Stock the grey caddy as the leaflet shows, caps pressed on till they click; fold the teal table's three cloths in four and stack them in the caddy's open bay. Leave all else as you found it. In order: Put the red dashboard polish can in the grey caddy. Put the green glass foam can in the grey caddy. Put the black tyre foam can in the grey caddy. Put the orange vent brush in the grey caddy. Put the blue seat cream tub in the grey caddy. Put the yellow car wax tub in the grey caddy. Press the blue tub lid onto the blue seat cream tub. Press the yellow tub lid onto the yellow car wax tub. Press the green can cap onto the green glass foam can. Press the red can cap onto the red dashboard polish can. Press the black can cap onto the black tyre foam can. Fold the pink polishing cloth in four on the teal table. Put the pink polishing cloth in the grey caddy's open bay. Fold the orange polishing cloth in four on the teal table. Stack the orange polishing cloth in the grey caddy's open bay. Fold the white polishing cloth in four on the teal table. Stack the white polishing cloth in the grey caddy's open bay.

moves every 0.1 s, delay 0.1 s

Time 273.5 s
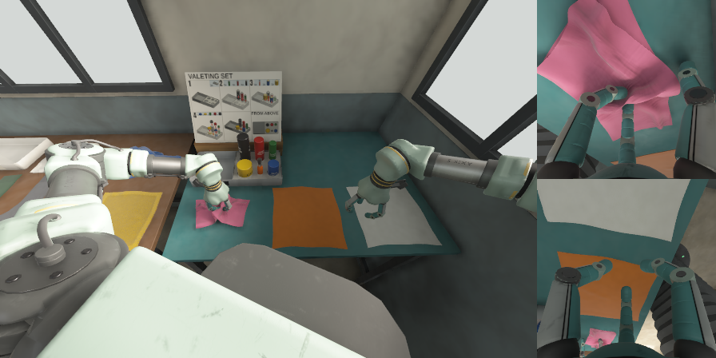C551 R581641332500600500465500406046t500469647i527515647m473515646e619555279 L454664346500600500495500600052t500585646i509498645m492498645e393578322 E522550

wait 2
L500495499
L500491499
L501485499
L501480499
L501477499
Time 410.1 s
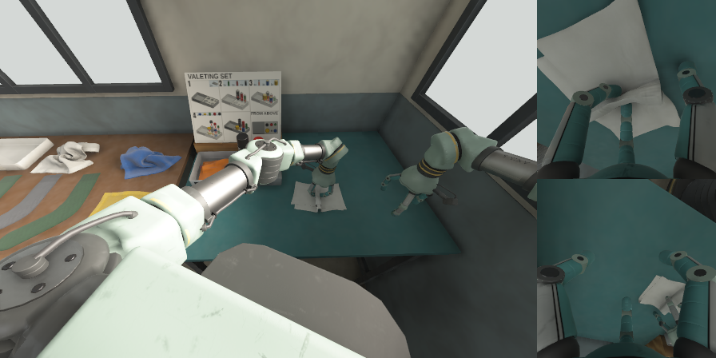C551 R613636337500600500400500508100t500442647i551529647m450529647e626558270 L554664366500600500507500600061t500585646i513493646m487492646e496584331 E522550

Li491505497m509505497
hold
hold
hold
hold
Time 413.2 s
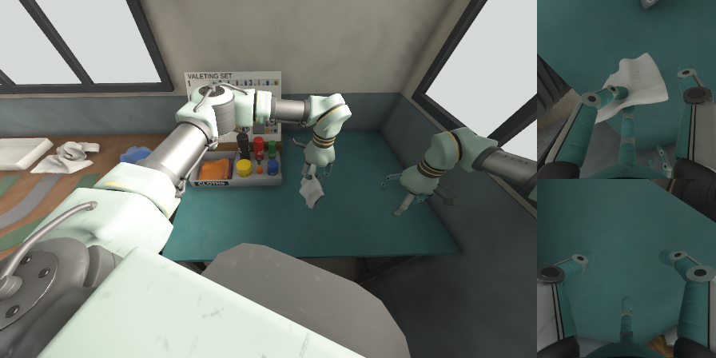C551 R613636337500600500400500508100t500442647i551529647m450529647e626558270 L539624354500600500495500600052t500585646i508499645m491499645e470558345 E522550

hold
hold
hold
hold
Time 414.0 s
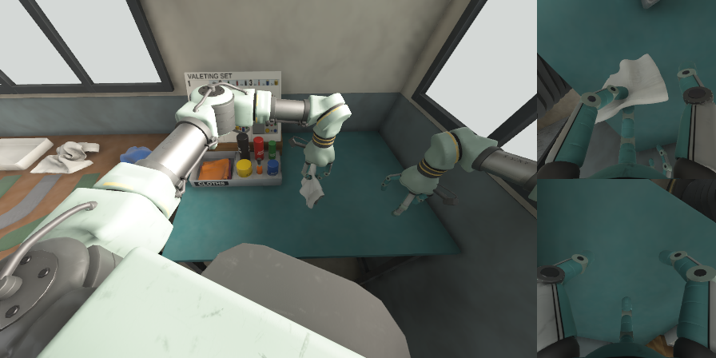C551 R613636337500600500400500508100t500442647i551529647m450529647e626558270 L539624354500600500495500600052t500585646i508499645m491499645e469558345 E522550

hold
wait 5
L497499499
L491498498
L482498498
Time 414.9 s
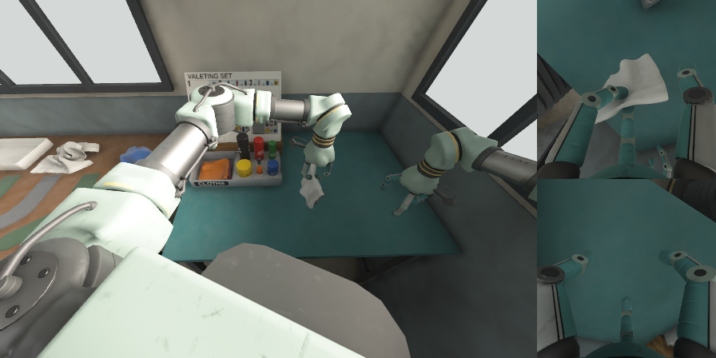C551 R613636337500600500400500508100t500442647i551529647m450529647e626558270 L539624354500600499495500600052t500585646i508499645m491499645e469558345 E522550

L470498498e474504504
L461498497
L455498497
L453498497
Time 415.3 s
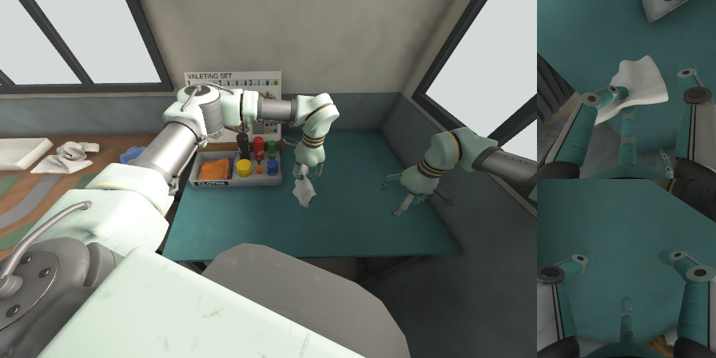C551 R613636337500600500400500508100t500442647i551529647m450529647e626558270 L532623354500600500495500600052t500585646i508499645m491499645e462558347 E522550

L453498497500501500500
L454498497
L454498497
L454498497
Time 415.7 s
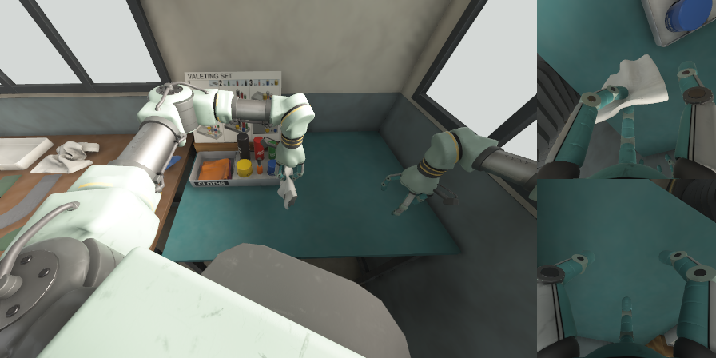C551 R613636337500600500400500508100t500442647i551529647m450529647e627558270 L516623353500600500496500600052t500585646i508499645m491499645e447558347 E522550

L454498497
L454498496
L454498496
L454497496
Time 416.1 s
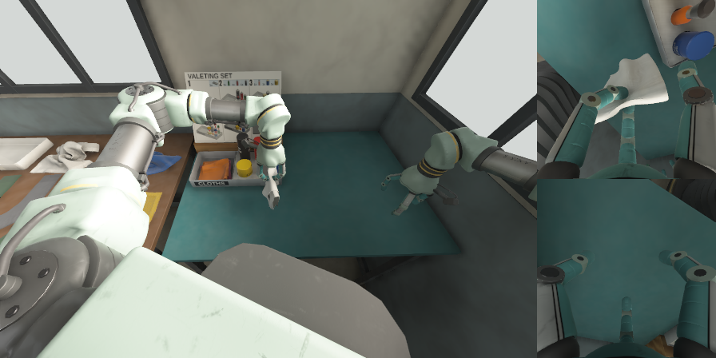C551 R613636337500600500400500508100t500442647i551529647m450529647e627558270 L501623352500600500496500600052t500585646i508499645m491499645e433558345 E522550

L454497497
L454498497
L454498497500501500500
L454498498
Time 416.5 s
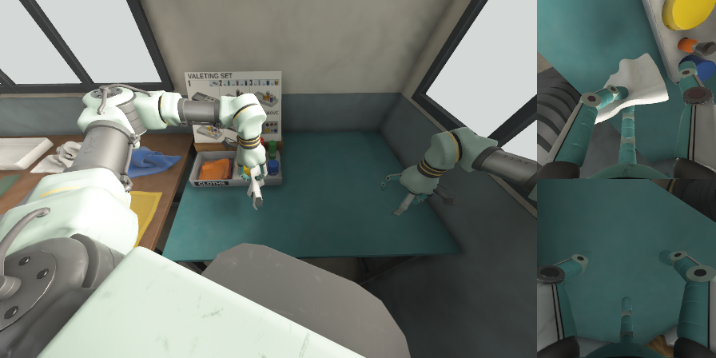C551 R613636337500600500400500508100t500442647i551529647m450529647e627558270 L486623351500600500496500600052t500585646i508499645m491499645e418557341 E522550

L454498499
L454498500
L454498502
L455497504
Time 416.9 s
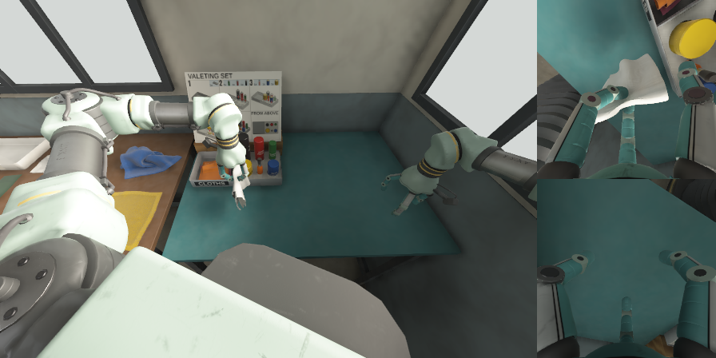C551 R613636337500600500400500508100t500442647i551529647m450529647e627558270 L471622351500600500497500600052t500585646i508499645m491499645e405556334 E522550

L455497505
L456497506
L455498507
L456498507500500501500
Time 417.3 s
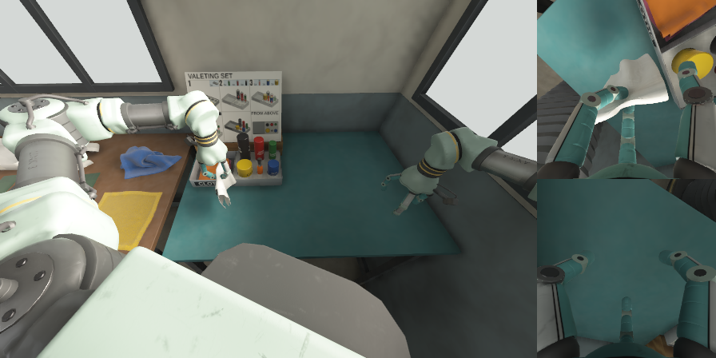C551 R613636337500600500400500508100t500442647i551529647m450529647e627558270 L457622353501600500497500600052t500585646i508499645m491499645e394556325 E522550

L455498507
L456498508
L456498510
L457497512
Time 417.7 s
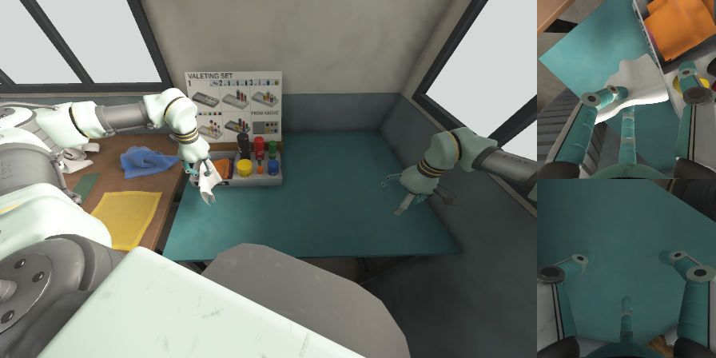C551 R613636337500600500400500508100t500442647i551529647m450529647e627558270 L442622356500600500497500600052t500585646i508499645m491499645e385556317 E522550

L458497515
L460497518
L461498521
L462498522
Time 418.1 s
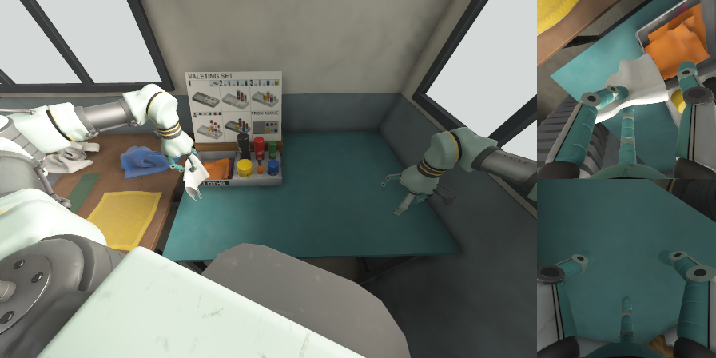C551 R613636337500600500400500508100t500442647i551529647m450529647e627558270 L429621362500600499497501600052t500585646i508499645m491499645e380556311 E522550

L462497523
L463497523
L464498525
L466499527
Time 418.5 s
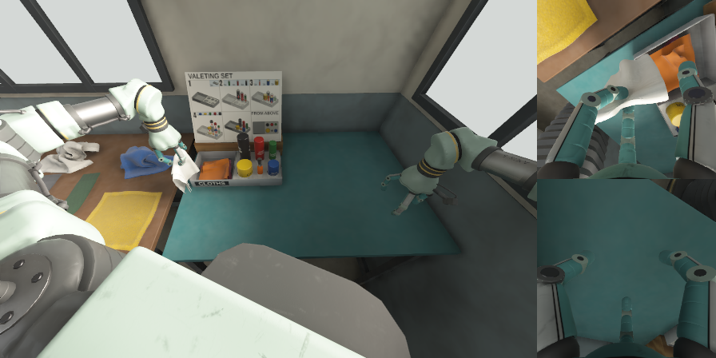C551 R613636337500600500400500508100t500442647i551529647m450529647e627558270 L416621370500600499497501600052t500585646i508499645m491499645e379556310 E522550

L469501530
Re498501504 L472502533e516497520
L477503536
L481504538
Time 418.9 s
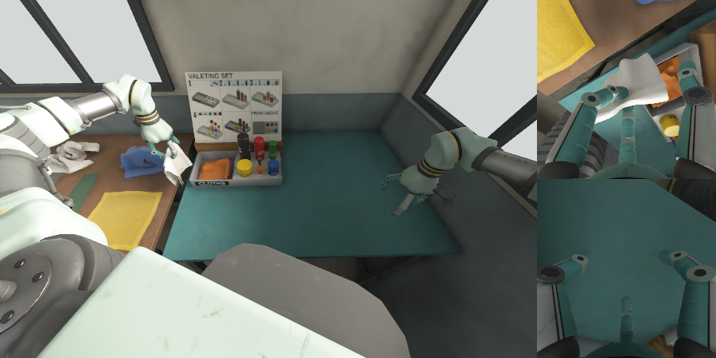C551 R614636337500600500400500508100t500442647i551529647m450529647e627558270 L406622380500600499497501600052t500585646i508499645m491499645e381556313 E522550

L485508539
L488512537
L493518528
L497522518
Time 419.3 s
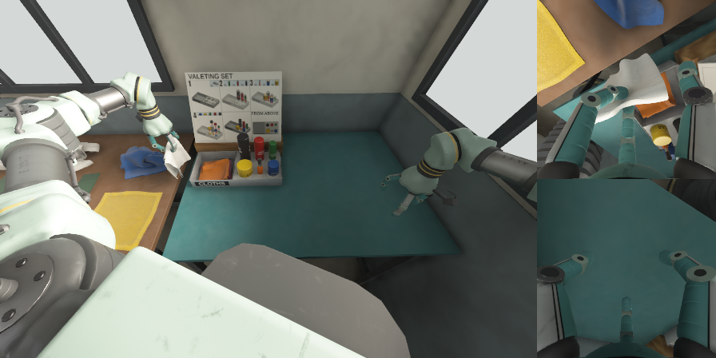C551 R614636337500600500400500508100t500442647i551529647m450529647e627558270 L401626393500600499497501600052t500585646i508499645m491499645e390556322 E522550

L500521509
L501516503
hold
L501503499
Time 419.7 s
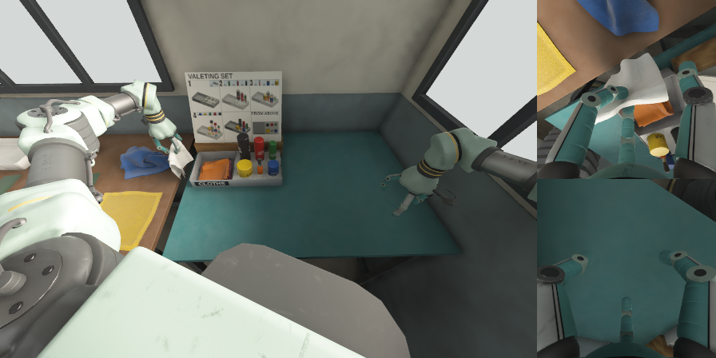C551 R613636337500600500400500508100t500442647i551529647m450529647e627558270 L400633396500600499497501600052t500585646i508499645m491499645e395560326 E522550

hold
hold
hold
L501498498
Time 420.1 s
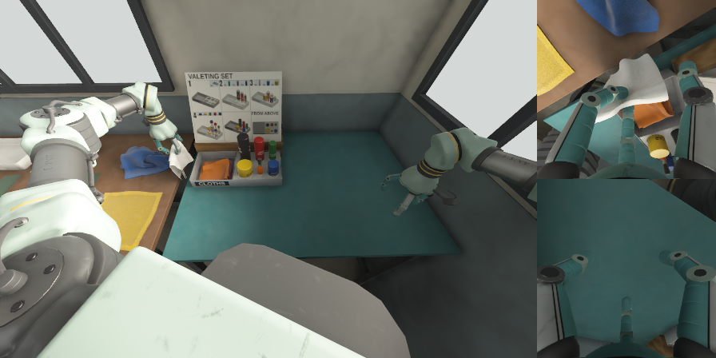C551 R614636337500600500400500508100t500442647i551529647m450529647e627558270 L400633397500600500497500600052t500585646i508499645m491499645e396561327 E522550

hold
hold
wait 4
L505498498
L510499498
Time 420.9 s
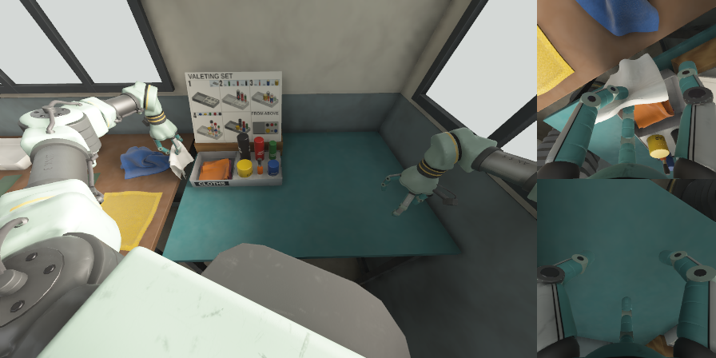C551 R613636337500600500400500508100t500442647i551529647m450529647e627558270 L400633397500600500497500600052t500585646i508499645m491499645e396561327 E522550

L517500499
L522501499
L525501499
L526501499
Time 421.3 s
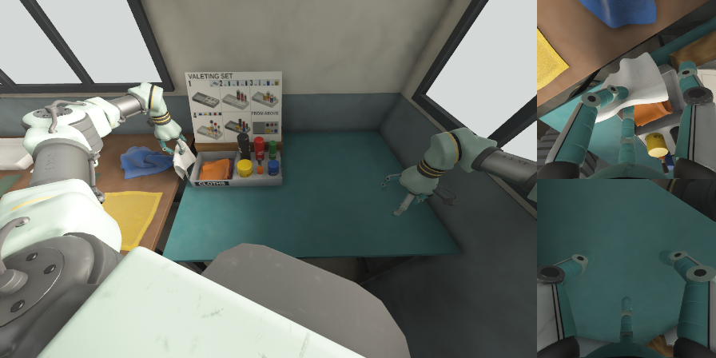C551 R614636337500600500400500508100t500442647i551529647m450529647e627558270 L404634397500600500497500600052t500585646i508499645m491499645e396561327 E522550

L526501499
L526501499
L526502499
L526502499
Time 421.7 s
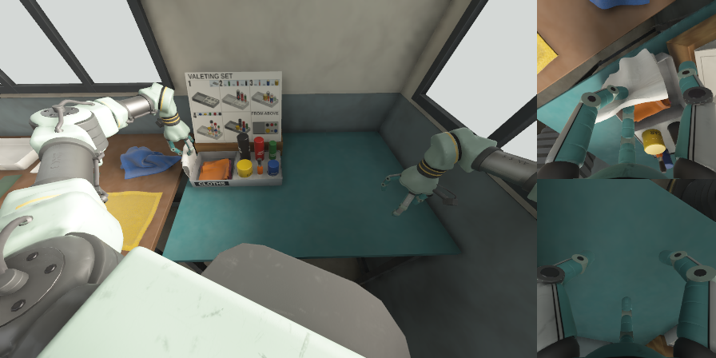C551 R613636337500600500400500508100t500442647i551529647m450529647e627558270 L413635397500600500497500600052t500585646i508499645m491499645e398561329 E522550

L526503499
L525503499
L523504499
L520503499
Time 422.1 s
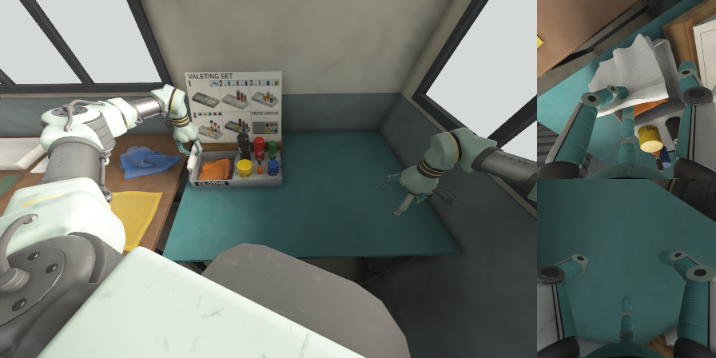C551 R613636337500600500400500508100t500442647i551529647m450529647e627558270 L422637397500600500497500600052t500585646i508499645m491499645e401562331 E522550

L515503499
L511501499
L507500499
hold
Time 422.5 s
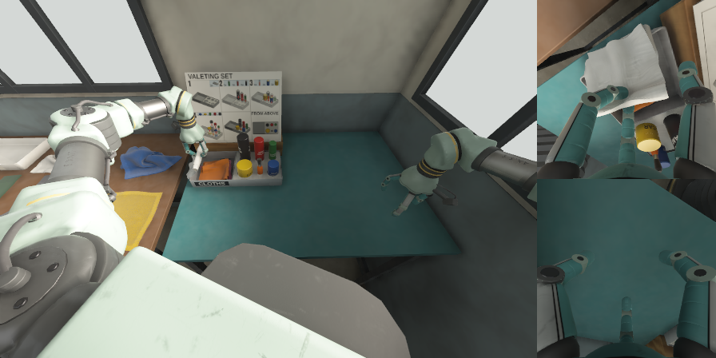C551 R613636337500600500400500508100t500442647i551529647m450529647e627558270 L426638398500600500497500600052t500585646i508499645m491499645e403563332 E522550

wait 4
L501498498
L502498497
hold
hold
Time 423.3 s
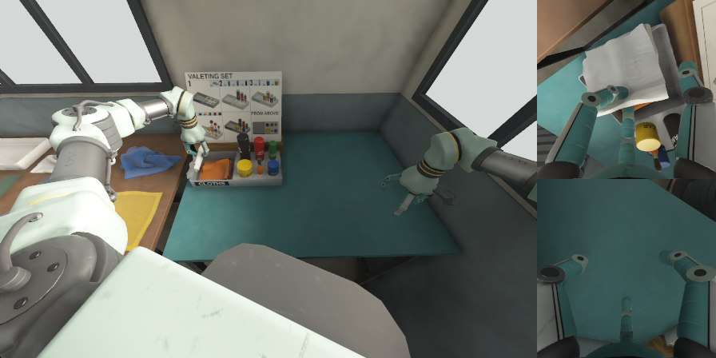C551 R613636337500600500400500508100t500442647i551529647m450529647e627558270 L427638398500600500497500600052t500585646i508499645m491499645e403563332 E522550

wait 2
L504499499
L507501499
L513504499
L516506499
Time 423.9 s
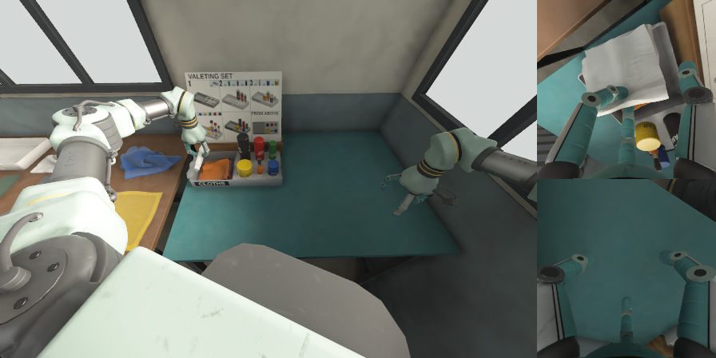C551 R613636337500600500400500508100t500442647i551529647m450529647e627558270 L427638398500600500497500600052t500585646i508499645m491499645e404563333 E522550

L518508499
L518509499
L518510499
L517510499
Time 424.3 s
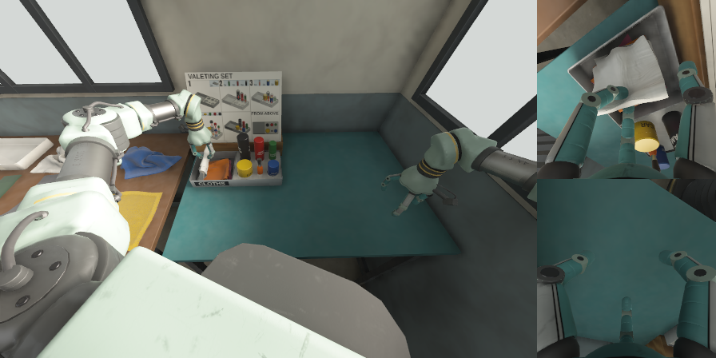C551 R613636337500600500400500508100t500442647i551529647m450529647e627558270 L433641398500600500497500600052t500585646i508499645m491499645e407565334 E522550

L518511499
L517511499
L517512499
L516512499
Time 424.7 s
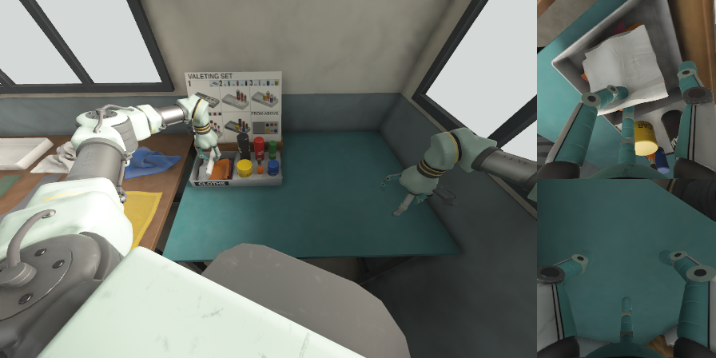C551 R613636337500600500400500508100t500442647i551529647m450529647e627558270 L438645398500600500497500600052t500585646i508499645m491499645e410567336 E522550

L515513499
L514513499
L513512499
L511511499
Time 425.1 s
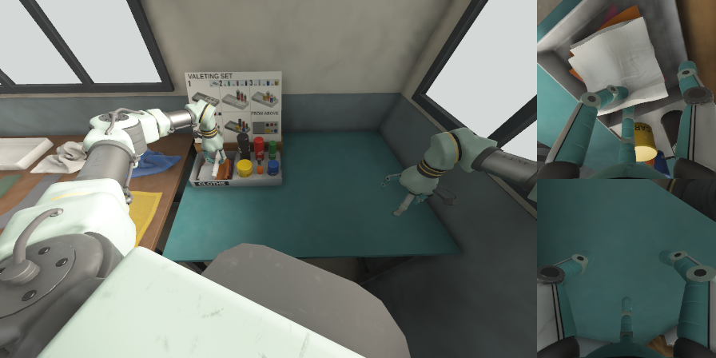C551 R613636337500600500400500508100t500442647i551529647m450529647e627558270 L443650398500600500497500600052t500585646i508499645m491499645e414570337 E522550

L508508498
L506505498
L503502498
hold
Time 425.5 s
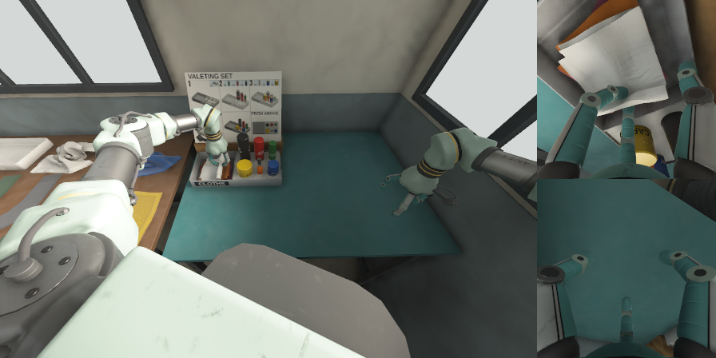C551 R613636337500600500400500508100t500442647i551529647m450529647e627558270 L446654398500600500497500600052t500585646i508499645m491499645e416572338 E522550

hold
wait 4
Li505493502m494493501
Lm495494500
Lm495494500
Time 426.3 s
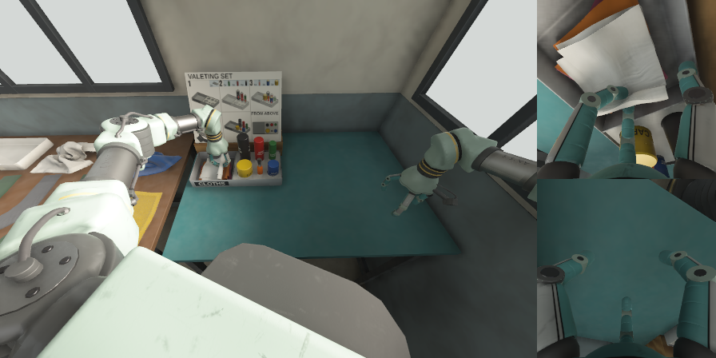C551 R613636337500600500400500508100t500442647i551529647m450529647e627558270 L447654398500600500497500600052t500585646i508499645m491498645e416572338 E522550

Lm493495500
Lm492495501
Lm491495501
Lm490494501
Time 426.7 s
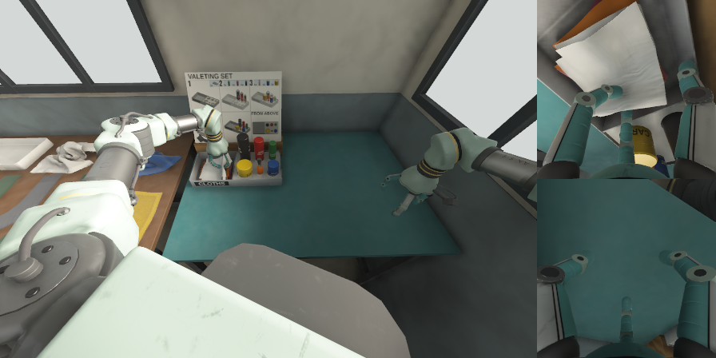C551 R613636337500600500400500508100t500442647i551529647m450529647e627558270 L447654398500600500497500600064t500585646i513492647m483490645e416572338 E522550

hold
hold
hold
hold
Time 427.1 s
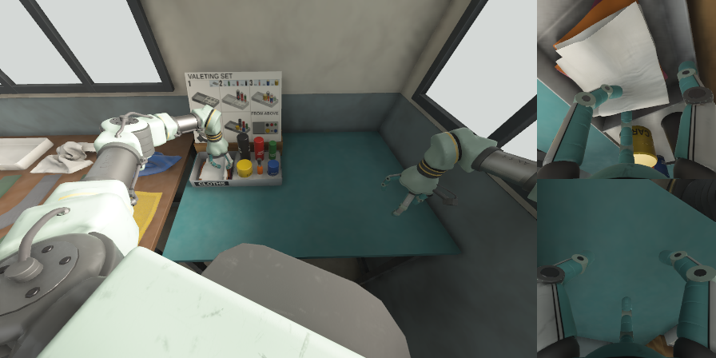C551 R613636337500600500400500508100t500442647i551529647m450529647e627558270 L447654398500600500497500600072t500585646i513492647m473484646e416572338 E522550

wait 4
L501494499
L502490498
L503484498
L503481498
L502478497
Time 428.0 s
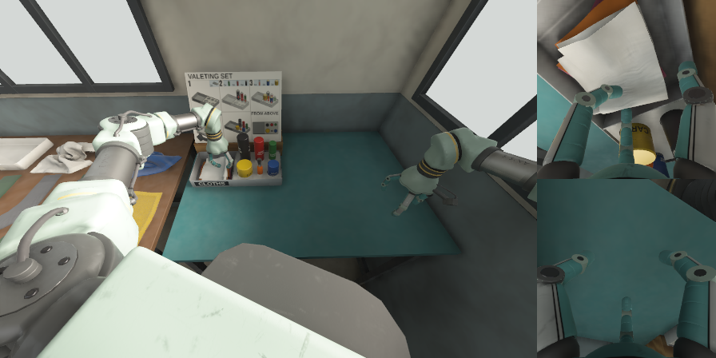C551 R613636337500600500400500508100t500442647i551529647m450529647e627558270 L447652398500600500497500600072t500585646i513492647m473484646e416571338 E522550

L501477496
L499477496
L498477495
L497477495
